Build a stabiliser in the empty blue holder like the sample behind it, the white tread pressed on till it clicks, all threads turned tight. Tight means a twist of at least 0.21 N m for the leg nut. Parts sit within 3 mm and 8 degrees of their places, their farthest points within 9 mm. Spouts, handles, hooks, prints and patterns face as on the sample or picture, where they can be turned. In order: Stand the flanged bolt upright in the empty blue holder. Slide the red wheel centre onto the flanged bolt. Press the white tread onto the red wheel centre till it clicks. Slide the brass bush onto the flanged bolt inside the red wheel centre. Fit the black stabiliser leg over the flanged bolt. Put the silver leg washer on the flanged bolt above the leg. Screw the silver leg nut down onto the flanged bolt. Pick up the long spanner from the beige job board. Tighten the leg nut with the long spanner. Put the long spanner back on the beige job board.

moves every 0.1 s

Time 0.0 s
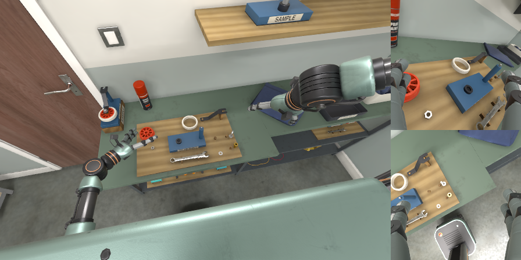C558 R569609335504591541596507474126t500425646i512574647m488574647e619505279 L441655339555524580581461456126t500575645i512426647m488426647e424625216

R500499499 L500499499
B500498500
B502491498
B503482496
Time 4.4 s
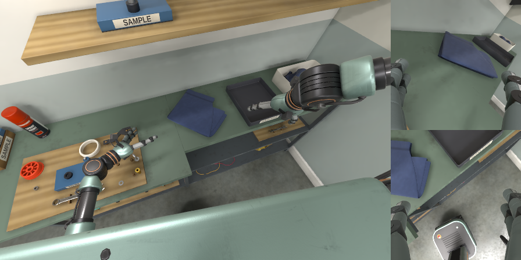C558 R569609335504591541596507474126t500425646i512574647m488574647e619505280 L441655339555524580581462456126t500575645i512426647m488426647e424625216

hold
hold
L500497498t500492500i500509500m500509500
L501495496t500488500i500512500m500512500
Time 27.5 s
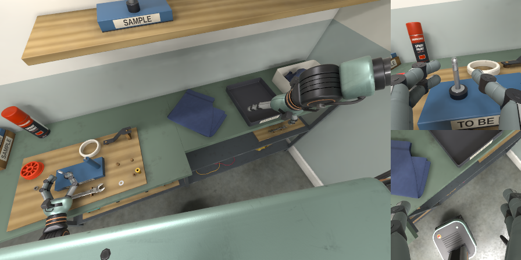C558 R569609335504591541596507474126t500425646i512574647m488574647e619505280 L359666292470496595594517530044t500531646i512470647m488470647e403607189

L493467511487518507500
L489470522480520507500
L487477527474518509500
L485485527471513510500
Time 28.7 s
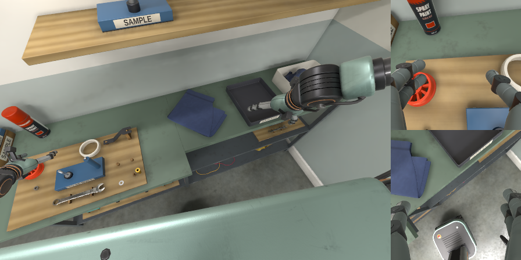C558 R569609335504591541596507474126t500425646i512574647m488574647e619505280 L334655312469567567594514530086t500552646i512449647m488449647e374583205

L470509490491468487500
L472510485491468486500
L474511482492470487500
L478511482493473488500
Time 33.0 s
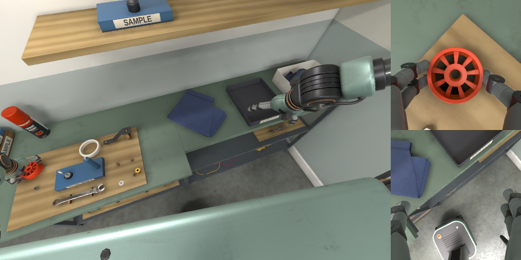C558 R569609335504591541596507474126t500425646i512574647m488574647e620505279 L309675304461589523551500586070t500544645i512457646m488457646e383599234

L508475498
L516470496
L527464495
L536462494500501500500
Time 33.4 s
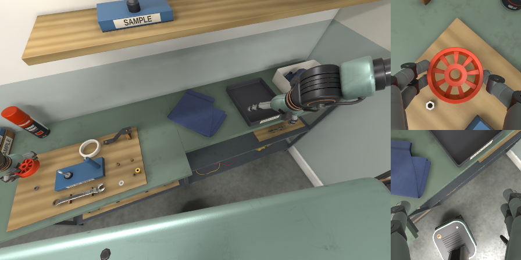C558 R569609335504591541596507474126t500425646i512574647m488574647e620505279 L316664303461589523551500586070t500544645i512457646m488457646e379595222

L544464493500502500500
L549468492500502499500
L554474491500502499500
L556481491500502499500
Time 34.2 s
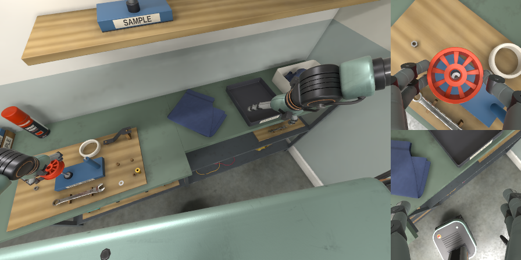C558 R569609335504591541596507474126t500425646i512574647m488574647e619505280 L357651297462589525555500583070t500544645i512457646m488457646e371579206

L510508498
hold
L500499499
hold
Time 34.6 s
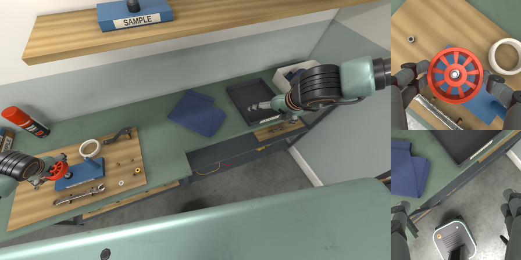C558 R569609335504591541596507474126t500425646i512574647m488574647e619505280 L358653297463589525555500583070t500544645i512457646m488457646e374584205

L501499499
L501504499
L500510498
L500517498
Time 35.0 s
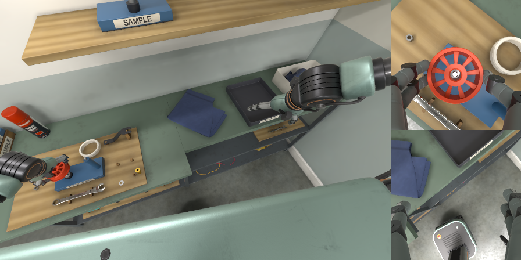C558 R569609335504591541596507474126t500425646i512574647m488574647e619505280 L358656297463589525555500583070t500544645i512457646m488457646e376587204

L500521499
L501523499
L500522499
L500518499
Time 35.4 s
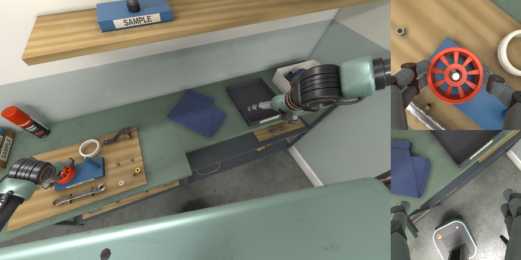C558 R569609335504591541596507474126t500425646i512574647m488574647e619505280 L358666297463589525555500583070t500544645i512457646m488457646e384597204

L501512499
L501505499
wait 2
Lt500486498i500511499m500511499
Lt500495500i500504500m500504500
Lt500501500i500499500m500499500
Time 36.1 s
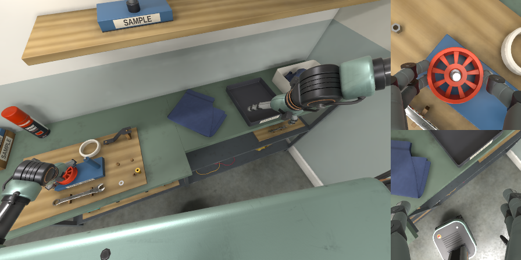C558 R569609335504591541596507474126t500425646i512574647m488574647e619505280 L358669297463589525555500583071t500544645i512457646m488457646e386600204

Lt500502500i500498500m500498500
Lt500503500i500497500m500497500
Lt500503500i500496500m500496500
Lt500504500i500496500m500496500
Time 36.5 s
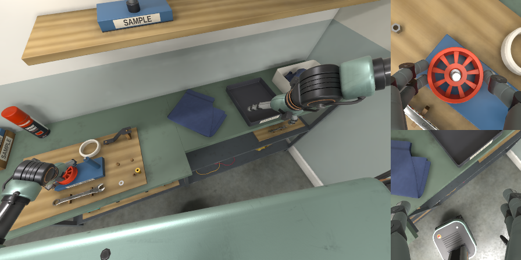C558 R569609335504591541596507474126t500425646i512574647m488574647e619505280 L358668297463589525555500583078t500548646i512453647m488453647e386600204

hold
Li500499500m500499500
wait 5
L500500499
hold
hold
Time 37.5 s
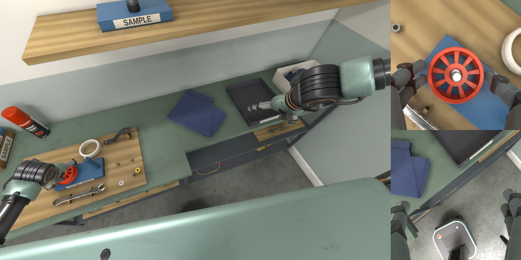C558 R569609335504591541596507474126t500425646i512574647m488574647e619505280 L358669297463589525555500583082t500550645i512451647m488451647e386600204

L500499500
hold
L500498499t500503500i500497500m500497500
L500490499t500510500i500490500m500490500
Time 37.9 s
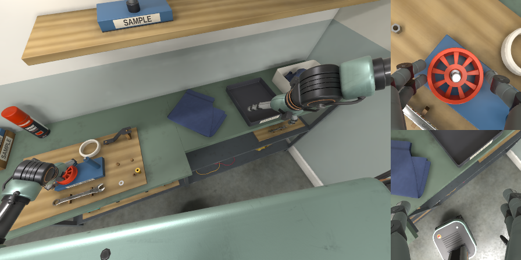C558 R569609335504591541596507474126t500425646i512574647m488574647e619505280 L358669297463589525555500583083t500551646i512451647m488451647e386600205

L501479500
L503466506
L507459514499499499500
L512464528498498498500
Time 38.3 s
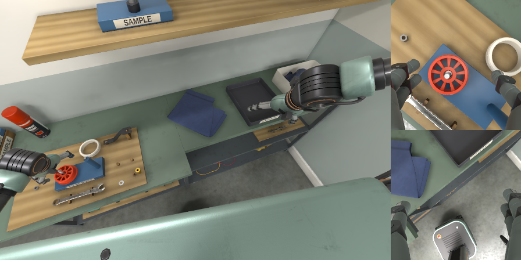C558 R569609335504591541596507474126t500425646i512574647m488574647e619505280 L360654302463590524555500584101t500560646i512442647m488442647e380594207

L516475541498498497500
L519494548499498497500
L521510548499498498500
L520524542498499498500
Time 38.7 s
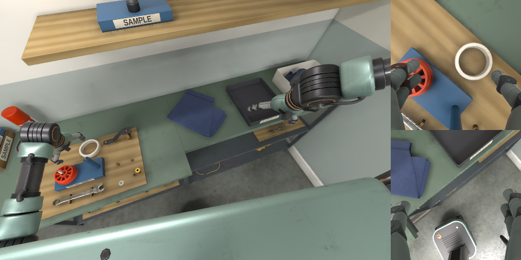C558 R569609335504591541596507474126t500425646i512574647m488574647e619505279 L368654322467592521552500585102t500560646i512442647m488442647e396612229

L516530533498499498500
L509528520
L505522511
L501512503
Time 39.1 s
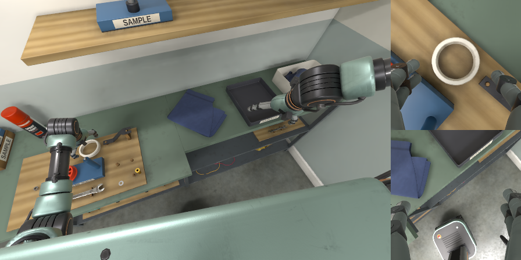C558 R569609335504591541596507474126t500425646i512574647m488574647e619505279 L371665330468593519552500586102t500560646i512442647m488442647e408617241

hold
L500500499
hold
L500500499
L498507500
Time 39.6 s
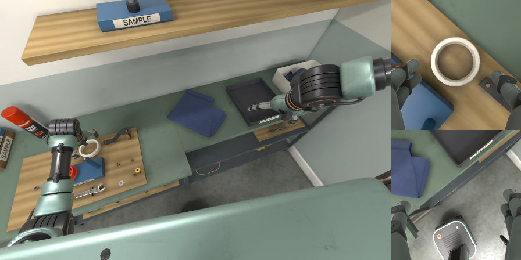C558 R569609335504591541596507474126t500425646i512574647m488574647e619505279 L371665330468593519552500586102t500560646i512441647m488442647e409617242

L495516501500500499500
L493522503
L492523504
L493520503
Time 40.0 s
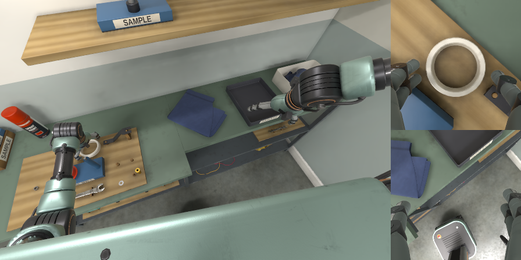C558 R569609335504591541596507474126t500425646i512574647m488574647e619505279 L369673331469593519552500586102t500560646i512441647m488442647e410617244

L495514502
L498506500
L499501499
hold
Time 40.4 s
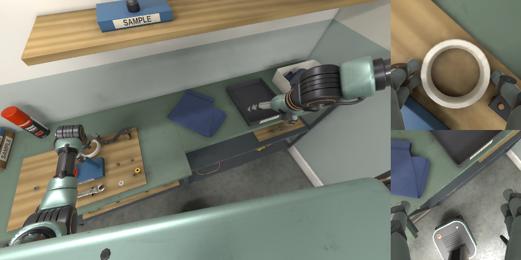C558 R569609335504591541596507474126t500425646i512574647m488574647e619505279 L367678332469593519552500586102t500560646i512441647m488442647e410617245

hold
Lm500499500
hold
Lt500491500i500507500m500508500
Lt500487500i500512500m500512500
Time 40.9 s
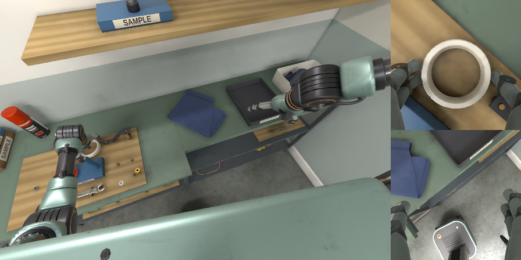C558 R569609335504591541596507474126t500425646i512574647m488574647e619505279 L367678332469593519552500586099t500558646i512443647m488442646e410617246

Lt500491500i500505500m500506500
Lt500494501i500506501m500506501
Lt500478500i500518501m500517501
Lt500462495i500530499m500529499
Lt500461494i500531498m500530499
Lt500458492i500534496m500533497
Lt500459492m500534497
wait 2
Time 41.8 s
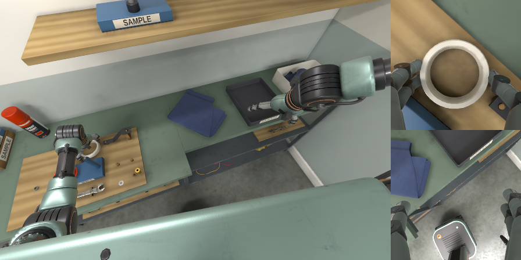C558 R569609335504591541596507474126t500425646i512574647m488574647e619505279 L367678332469593519552500586088t500552646i512447647m488447646e410617246

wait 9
L500493500
L500486499
L499477497
L498470493501501500500
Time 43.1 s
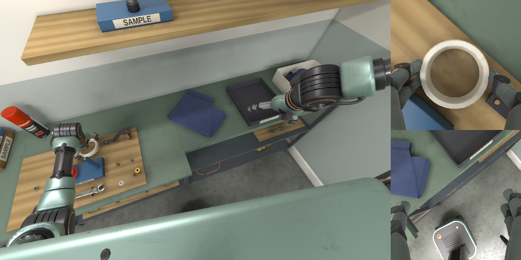C558 R569609335504591541596507474126t500425646i512574647m488574647e619505279 L367673332469593519552500586088t500552646i512447647m488447646e409616244

L496462486500503500500
L494457477500504500500
L491458468500504500500
L489463461500505500500
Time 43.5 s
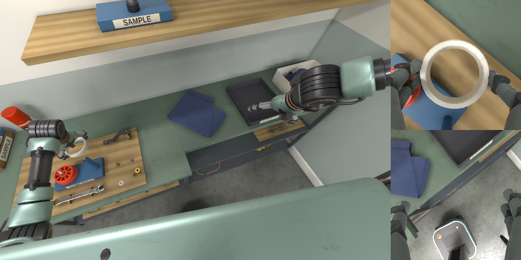C558 R569609335504591541596507474126t500425646i512574647m488574647e619505279 L365658325469593521555500583088t500552646i512447647m488447646e398613233

L488473458500505500500
L488483458500504499500
L489494458500504499500
L490505461500504500500
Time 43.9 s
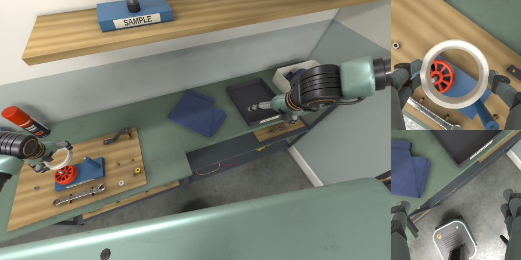C558 R569609335504591541596507474126t500425646i512574647m488574647e620505280 L360648306471593523561500579088t500552646i512447647m488447646e378593212

L493512469499503500500
L496515480
L498511491500501499500
L499504496
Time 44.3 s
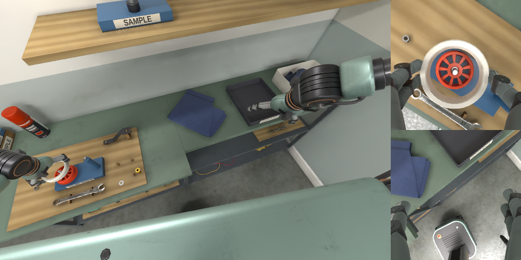C558 R569609335504591541596507474126t500425646i512574647m488574647e619505280 L358654297472593524564500577088t500552646i512447647m488447646e372580206

L500500498500500500500
hold
hold
L500503500
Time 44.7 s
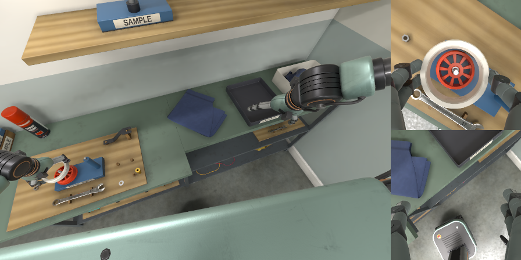C558 R569609335504591541596507474126t500425646i512574647m488574647e619505280 L358655296472593524564500577088t500552646i512447647m488447646e372579206

L501511500
L501516500
L501518500
L501517500
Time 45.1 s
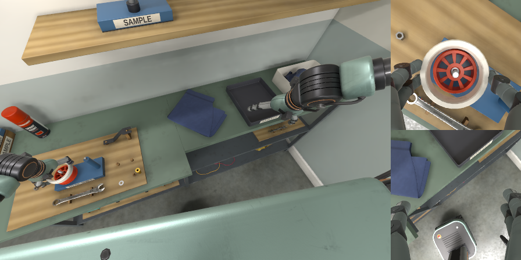C558 R569609335504591541596507474126t500425646i512574647m488574647e619505280 L358660297472593524564500577088t500552646i512447647m488447646e377589205

L500514499
L500512499
L500511499
L500511499
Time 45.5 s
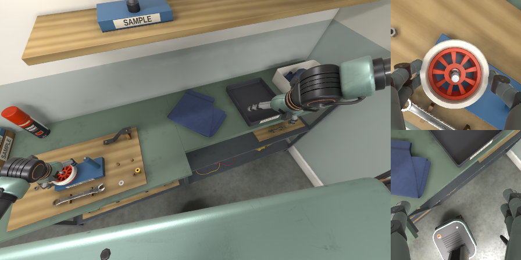C558 R569609335504591541596507474126t500425646i512574647m488574647e619505280 L358667297472593524564500577088t500552646i512447647m488447646e382596206

L500512499
L501513499
L501517498
L500519498
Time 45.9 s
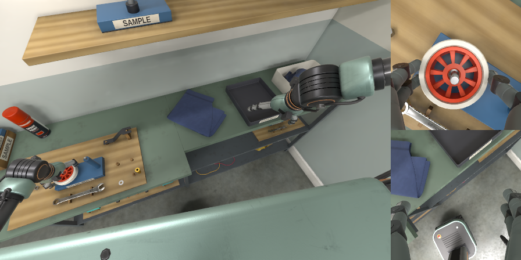C558 R569609336504591541596507474126t500425646i512574647m488574647e618505281 L357669298471592524564500577088t500551645i512446646m488446646e383599207

L499520498
L499517497
L498513497
L498507497
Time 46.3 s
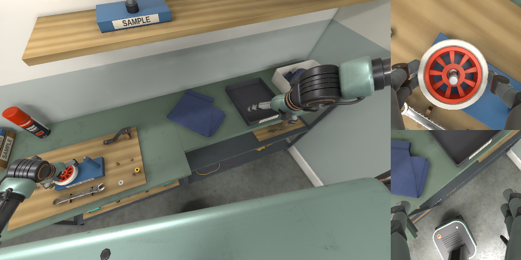C558 R569609336504591541596508474126t500425646i512574647m488574647e617505281 L357669299470592525564500576088t500550645i512445646m488445646e383599208

L499501497
L499498497
L499496498
L500495498
